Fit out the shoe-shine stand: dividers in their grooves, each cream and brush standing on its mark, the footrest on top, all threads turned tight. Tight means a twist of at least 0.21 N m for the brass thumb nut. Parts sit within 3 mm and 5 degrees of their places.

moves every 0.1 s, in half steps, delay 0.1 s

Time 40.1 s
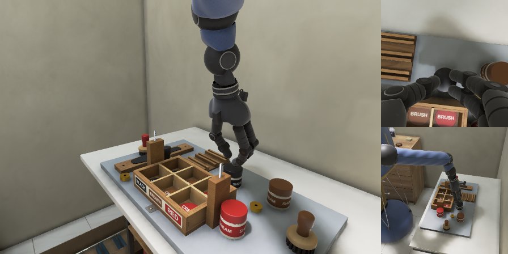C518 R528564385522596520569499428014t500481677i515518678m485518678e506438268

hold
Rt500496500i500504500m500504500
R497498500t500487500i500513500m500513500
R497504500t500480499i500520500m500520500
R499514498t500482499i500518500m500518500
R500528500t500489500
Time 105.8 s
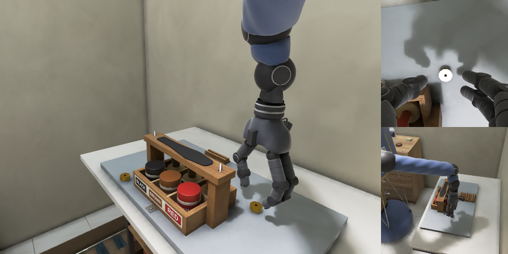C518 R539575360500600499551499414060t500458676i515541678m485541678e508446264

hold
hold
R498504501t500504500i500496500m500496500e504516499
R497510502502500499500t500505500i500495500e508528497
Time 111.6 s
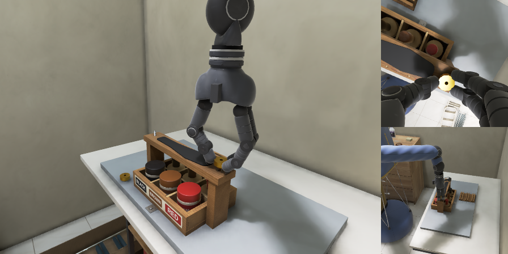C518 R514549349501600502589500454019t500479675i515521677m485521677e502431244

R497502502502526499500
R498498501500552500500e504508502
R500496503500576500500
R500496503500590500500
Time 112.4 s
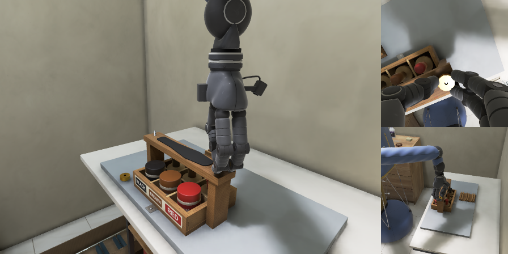C518 R515550350503600500503500400019t500479676i515520677m485521677e504435245

R502496499500600500500
R502494499499600498500
R502496499500600500500
R500496497500600500500e505516504
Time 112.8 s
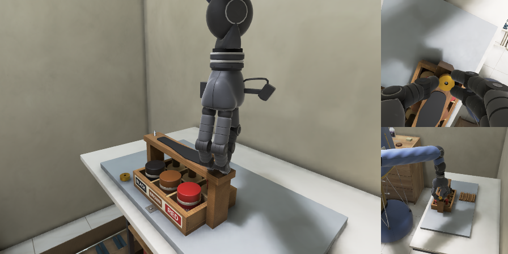C518 R515550350502600498436499423019t500479676i515520677m485521677e506438246

R500496497500600500500
R499496496500600500500
R499496496500600500500e506518498
R498496497498596501500e500496503
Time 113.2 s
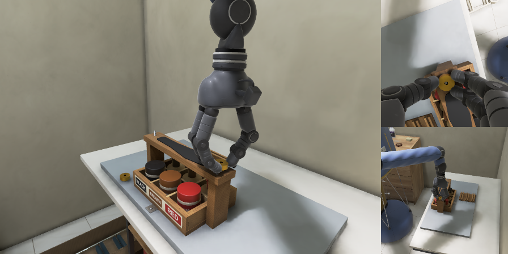C518 R515550349500600497401500487019t500479676i515520677m485521677e506441246

R498496497498592501500e495484504
R496496495500592500500
R496496495500596500500e503512490
R496496495500598500500
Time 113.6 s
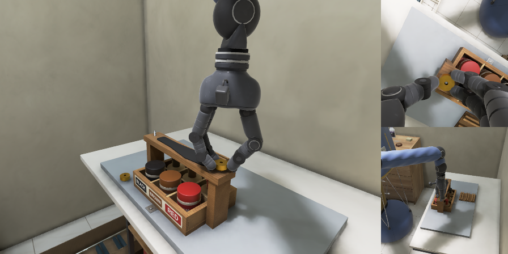C518 R515550349498600497415500553019t500479676i515520677m485521677e506441245

R495496496500600500500
R493496498500598500500e505520489
R493496498500596500500
R494496499500592500500e498498494
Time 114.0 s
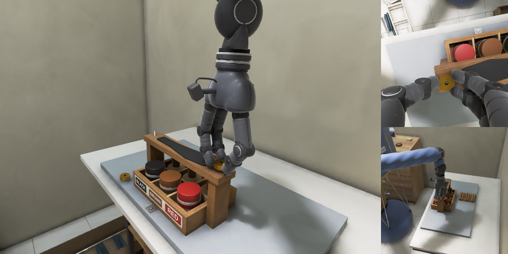C518 R515550348497600499471500596019t500479676i515520677m485521677e507444243

R494496499500594500500e494482495
R493494500500594500500
R493496500501596502500e503514490
R494496502501596502500
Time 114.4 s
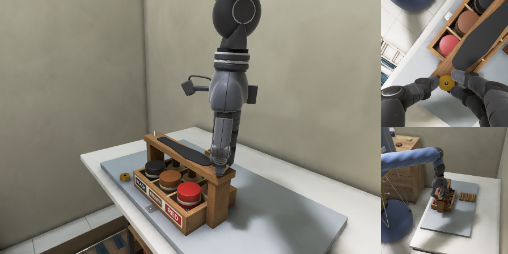C518 R514550348498600501539500592019t500479676i515521677m485521677e506443241

R494496502500592500500e502510493
R494496502500582500500e493478500
R495494504500566500500e486454505
R497494502500538500500e489464505
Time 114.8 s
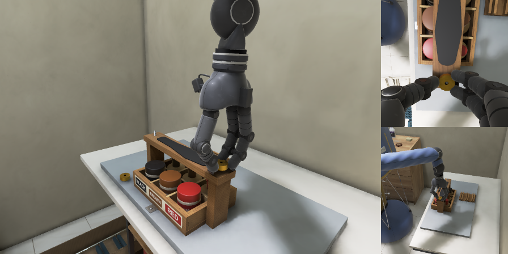C518 R514550349499600502584500554019t500479676i515521677m485521677e505439241

R496496501500512500500
hold
hold
R498496501t500507498i500494498m500495499
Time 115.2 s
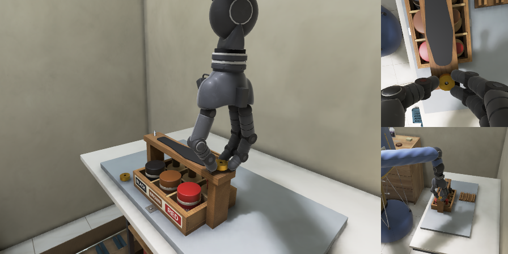C518 R514550349499600502587500549019t500479676i515521677m485521677e504437242

Rt500502499i500498499m500498499
Rt500499500i500501500m500501500
R498498501500496500500t500498500i500502500m500502500
R498494501499474498500t500497500i500503500m500503500
R501492502496446498500e497486517
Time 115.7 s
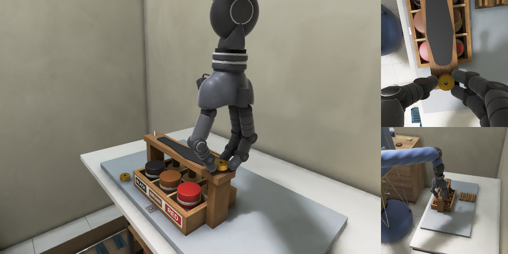C518 R514550349499600502583500556024t500477676i515523678m485523677e504437242

R501492502496422498500e496482518
R500496500499410498500t500499500i500501500e494482512
R499498498500404500500t500499500i500501500
R499496498500402500500
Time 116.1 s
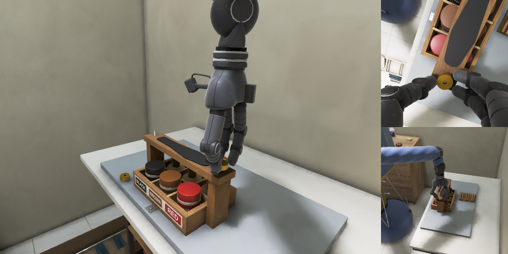C518 R515549349499600500534501594028t500475676i515524678m485525677e503432245

R498496501499402498500t500499500i500501500e496486508
R498496501500402497500t500499500
R497496502499402498500m500501500e493482508
R498498501500402500500t500499500i500501500
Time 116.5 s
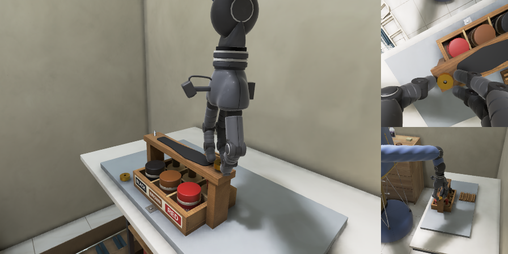C518 R515549349500600499463501593029t500473676i515525678m485525677e502429246

R498498501500402500500m500501501e493480510
R498496501500402500500
R497496500499404498500
R498496501500402500500e492482509
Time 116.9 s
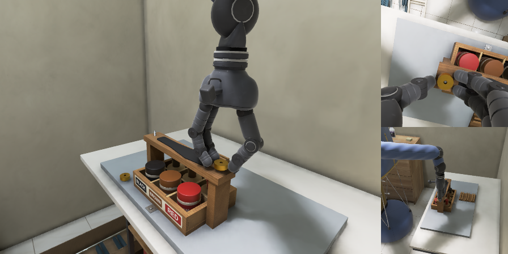C518 R515549349500600499411500546031t500473676i515526678m485526678e500424248

R498496501500400500500
R497496502502398499500e490480510
R497496502502398499500
R497496502500398500500
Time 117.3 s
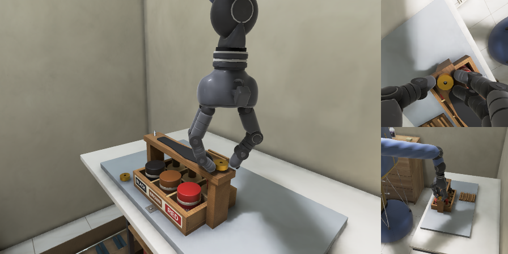C518 R515549349500600499403500474031t500473676i515526678m485526678e497419250

R496496501499398498500e491480514
R497496502500398500500
R497496502500398500500e488478511
R496498501500400500500
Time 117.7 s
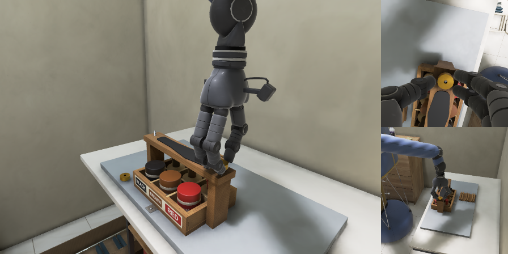C518 R515549350500600499447499415031t500473676i515526678m485526678e495414253

R496496501502398499500e488478511
R494496499502398499500
R496498498500398500500
R497498500500400500500e486478515
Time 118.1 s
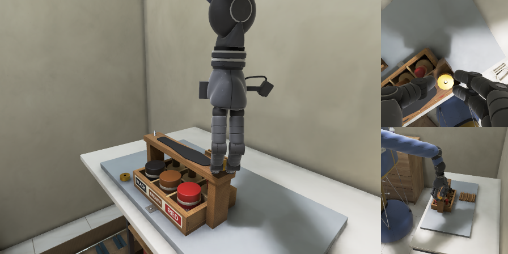C518 R514549349500600499519499402031t500473676i515526678m485526678e492409255

R496496501500402500500
R494496499500406500500e495492506
R497498500502414499500e517526485
R499502498502432499500e530550473
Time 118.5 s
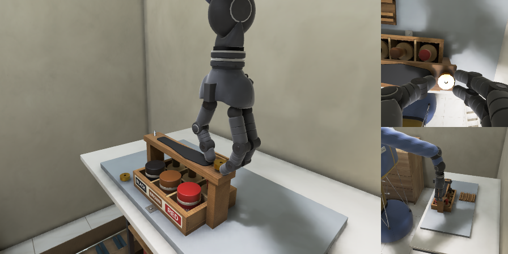C518 R514549349500600500577500436031t500473676i515526678m485526678e491407256

R499502498500462500500
hold
Re506508501
hold
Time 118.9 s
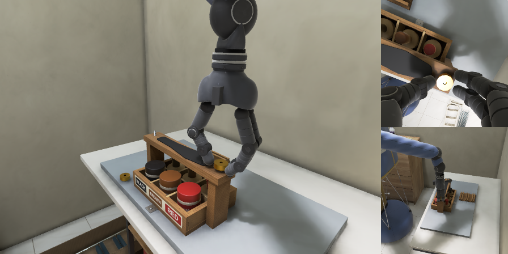C518 R514550349500600500587500450031t500473676i515526678m485526678e493411254

hold
hold
Rm500499500
Rt500504501i500496501m500495500e508514497
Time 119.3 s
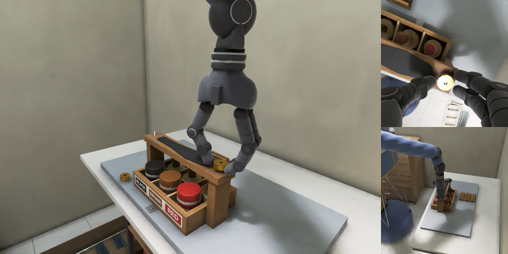C518 R514550349500600500586500450031t500473676i515526678m485526678e493411253

R497496500m500495500e511522492
Rt500504500i500495500m500495500e515524489
Rt500506500i500494500m500494500e515524489
Rt500501500i500494500e514524492
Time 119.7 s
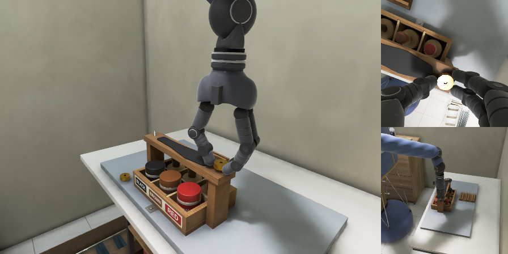C518 R514550349500600500586500450022t500476677i515521678m485520678e496415251

Ri500494500m500499500e512524493
Rt500505498i500497498m500496498
R496498501500504500500t500511496i500494497m500493497
R496498501499524498500t500514495i500492496m500490496
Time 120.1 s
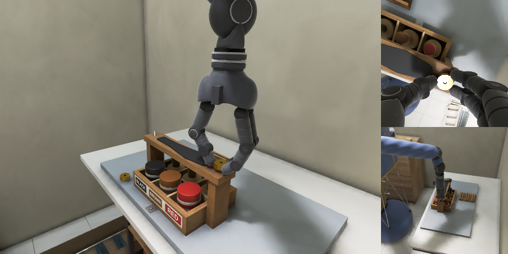C518 R514550349500600500586500449020t500477677i515520678m485519678e497418250

R498496501499550498500t500510497i500494498m500494498
R498496501500576500500t500509497
R498496501500592500500t500510497i500492498m500493498
R500496500500598500500t500511496i500491497m500492497e511524495
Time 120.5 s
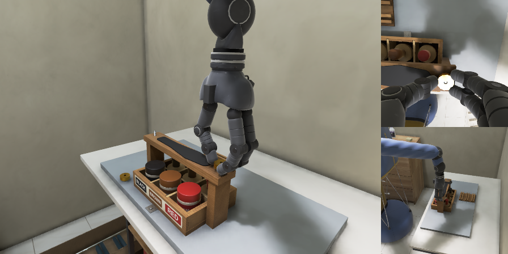C518 R514550349500600499551499414019t500478677i515520678m485519678e499422249

R501496502500600500500t500513495m500492497
R500496500500600500500
R500496500500602500500e510522493
R500496500500602500500
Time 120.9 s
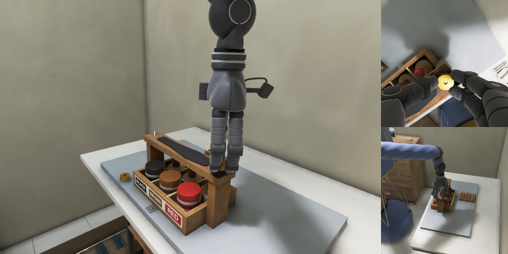C518 R515550350500600499479499402018t500478677i515519678m485518678e501426248

R500496500499600498500
R499496498499600498500e509522496
R499496498500600500500
R499496498500600500500e508520494
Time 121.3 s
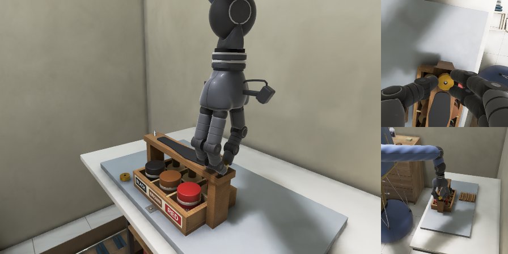C518 R515550350500600499419500441018t500478677i515519678m485519678e502430247

R499496498500600500500
R498496497500600500500e506518495
R498496497500600500500
R496496498500598500500
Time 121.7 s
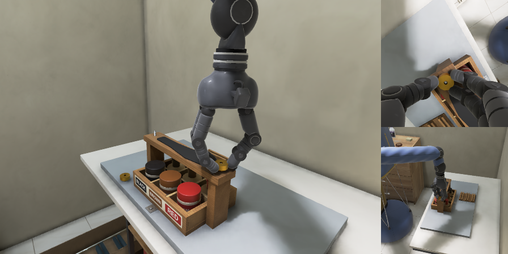C518 R515550349500600499401500511018t500478677i515519678m485519678e504434245

R496496498500600500500e508520497
R496496498500600500500
R496496498500600500500
R497496500500600500500e506520498
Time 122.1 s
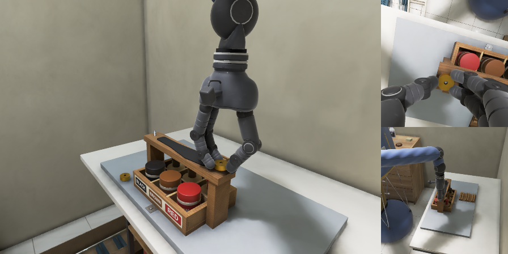C518 R515550349500600499434500575018t500478676i515520678m485519678e505438244

R496496501500600500500
R496496501500600500500e504516499
R496496501500602500500
R496496501500600500500t500511496i500490496m500491497e505518496
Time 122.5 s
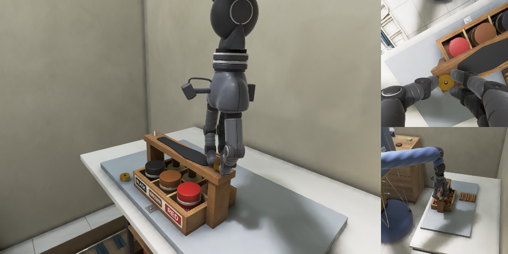C518 R515550349500600499501501600018t500478676i515520678m485519678e506441243

R496496501501600502500
R497496502501598502500e505516496
R497496502500598500500
R497494502500588500500e500496503
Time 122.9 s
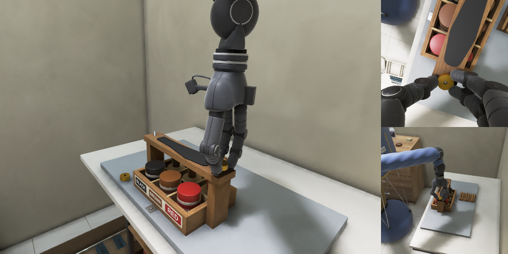C518 R514550349500600500567500574018t500478677i515519678m485518678e507444243

R497496502500576500500e489464505
R497494502500552500500e486454508
R498494501500524500500
R498496501500506500500
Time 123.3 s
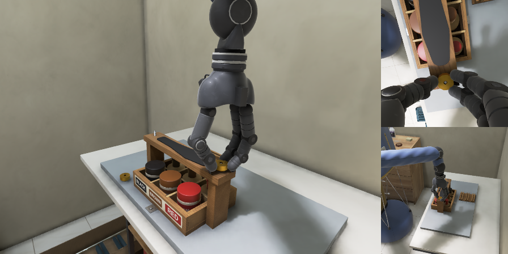C518 R514550349499600500591501542018t500478677i515519678m485518678e505437244

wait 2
Rt500506498i500496499m500496499
Rt500499500i500499500m500499500
Rt500499500i500502500m500502500
R497498500500494500500t500498500i500503500m500503500
R497494500500472500500t500497500i500504500m500504500
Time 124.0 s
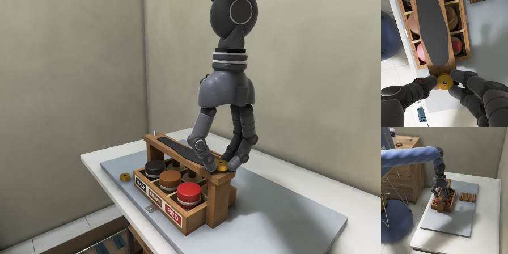C518 R514550349499600500591501542022t500475677i515520678m485519678e505437244

R497492500502446499500t500496500i500504500m500504500e496490498
R498492501502422499500t500498500m500505500e494484502
R497496500500408500500i500502500e495486506
R500498500500402500500i500502500
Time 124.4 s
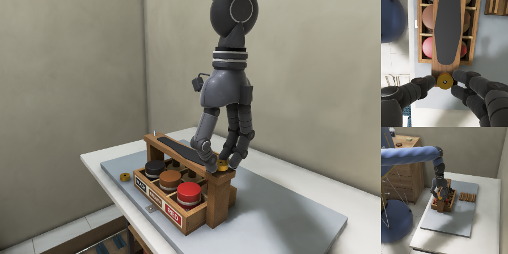C518 R514549349499600500564500577030t500472677i515524678m485524678e504434245

R500498500499402498500e496488505
R499496498499402498500
R496496501500402500500e493482508
R497496502500404500500
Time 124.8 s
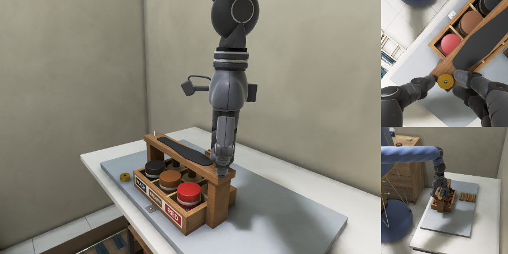C518 R515549349499600499496501600031t500472677i515526678m485526678e502430246

R498496501499402498500
R500496500499402498500e495484506
R498498501500402500500
R497496502500402500500e493480508
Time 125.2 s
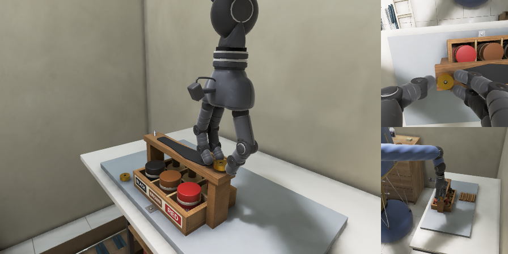C518 R515549349500600499432501573031t500472677i515526678m485526678e501426248

R498498501500400500500
R497494502502402499500e492480509
R498496501500404500500
R497496502499404498500
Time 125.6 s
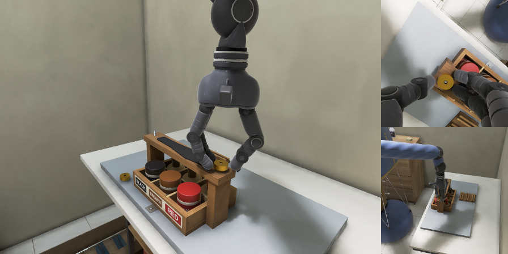C518 R515549349500600499400500509031t500472677i515526678m485526678e499421250

R497498502500402500500e490482510
R497496502500402500500
R496496501500402500500
R496496501502402499500e492482509
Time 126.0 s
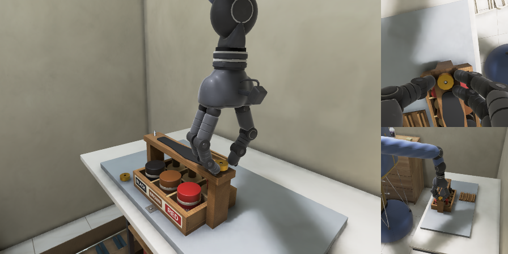C518 R515549349500600499419499441031t500472677i515526678m485526678e496417252

R497496500502402499500
R496496501500400500500e488478511
R496496501500396500500
R496496501500398500500e488478514
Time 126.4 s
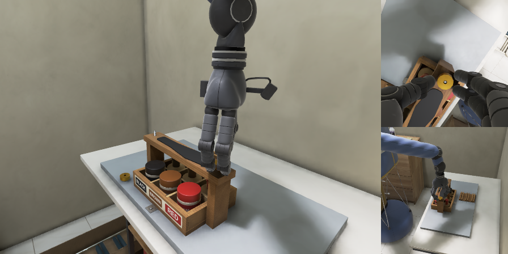C518 R515549350500600499480499402031t500472677i515526678m485526678e493411254

R494498499500398500500
R494498499500398500500e486476515
R496498498502400499500
R497498500502412499500e506510495
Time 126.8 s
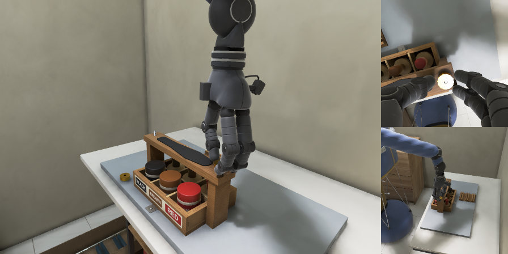C518 R514549349500600499552500415031t500472677i515526678m485526678e490406257

R497500500500428500500e526544478
R499502498500456500500e526544481
hold
hold
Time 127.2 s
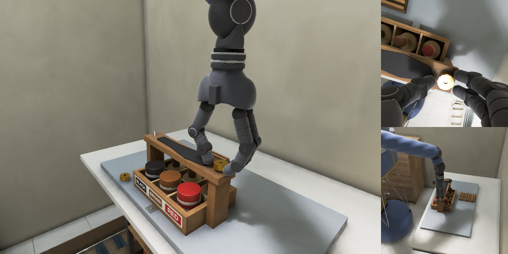C518 R514550349500600500584500445031t500472677i515526678m485526678e493411253

R496496501499500498500
hold
Rt500504500i500497500m500497500
Rt500506500i500495500m500495500e508514497
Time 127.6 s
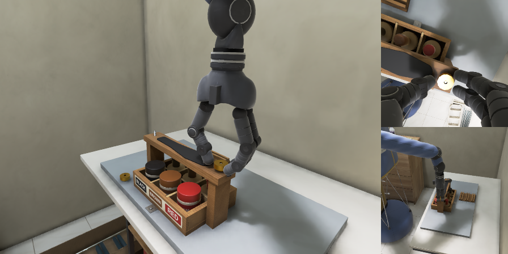C518 R514550349500600500584500446031t500473677i515526678m485526678e493411253

Ri500495500m500495500e512522493
R498498501t500506500i500495500m500495500e514526492
Rt500500499i500495500m500495500e514526492
Ri500498500m500499500e514526492
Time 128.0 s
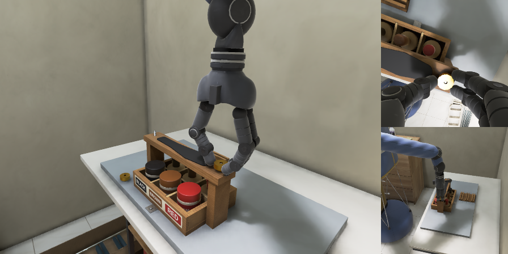C518 R514550349500600500584500445021t500477677i515521678m485521678e495415251

Rt500506498i500497499m500497499e514524492
Rt500512497i500495498m500495498
R498496501500504500500t500515495i500492497m500492497
R498496501500524500500
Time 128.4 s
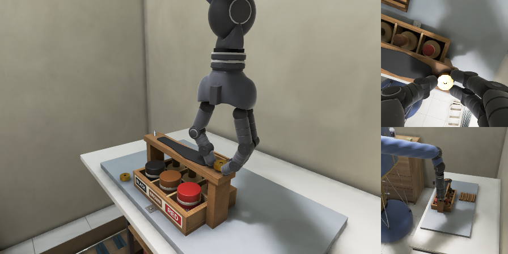C518 R514550349500600500584500445019t500478677i515520678m485520678e497418250

R498496501500548500500m500492497
R500496500500572500500
R500496500500590500500
R500496500500598500500e510524497
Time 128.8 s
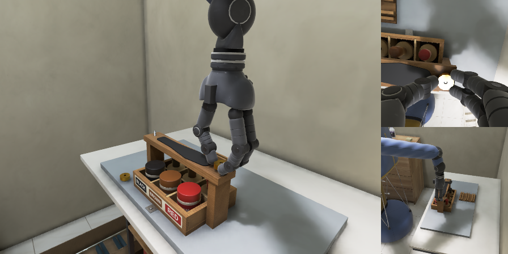C518 R514550349500600500556500417019t500478677i515520678m485519678e499422249

R500496500500600500500
R500496500500600500500
R500496500500600500500e510522497
R500496500499600498500
